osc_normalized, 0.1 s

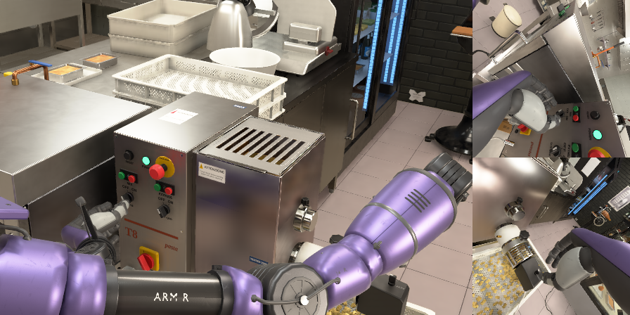R 1009 -666 940, 7 -1 -100, 86 51 5, 30, tips 26 54 218, 37 110 219, 7 110 219, -22 111 213, -48 115 191. L 704 18 954, 98 21 -1, 19 -85 50, 30, tips 27 -54 218, 37 -110 220, 7 -110 220, -22 -111 213, -48 -115 191. Camera -240 -968 1763, 76 49 -43, 56 -83 4

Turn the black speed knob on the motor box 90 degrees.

[0.001, 0.002, -0.029, 0.000, 0.000, 0.000, 0.65, 0.000, 0.000, 0.000, 0.000, 0.000, 0.000, 0.000, 0.000, 0.000, 0.000, 0.000, 0.000, 0.000, 0.000, 0.000, 0.001, 0.002, -0.030, 0.000, 0.000, 0.000, 0.64, 0.000, 0.000, 0.000, 0.000, 0.000, 0.000, 0.000, 0.000, 0.000, 0.000, 0.000, 0.000, 0.000, 0.000, 0.000]
